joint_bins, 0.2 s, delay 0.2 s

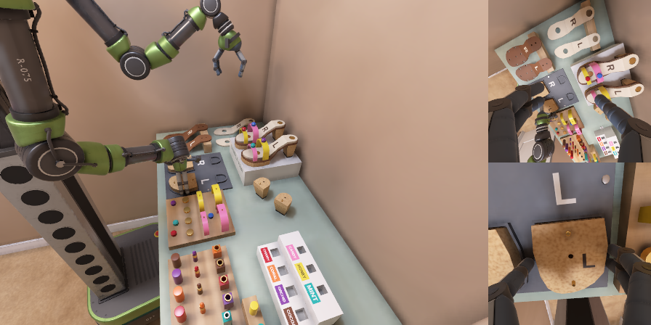R joints -21 -17 87 42 -54 101, 317 -68 831, 0 0 -100, -20 -98 0, 106, tips 0 -62 145, 12 62 147, -12 61 146. L joints -11 24 105 19 -92 157, 604 81 1211, 0 0 -100, 75 -66 0, 74, tips 0 46 145, 12 -45 147, -12 -45 147. Torso joints 835. Base. Camera 188 -795 1539, 39 66 -64, 88 -47 5

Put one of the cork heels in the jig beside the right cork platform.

128 124 142 124 120 136 214 128 128 128 128 128 128 128 128 128 128 128 128 128 128 128 150 128 128 128 128 128 128 128 128 128 128 128 128 128
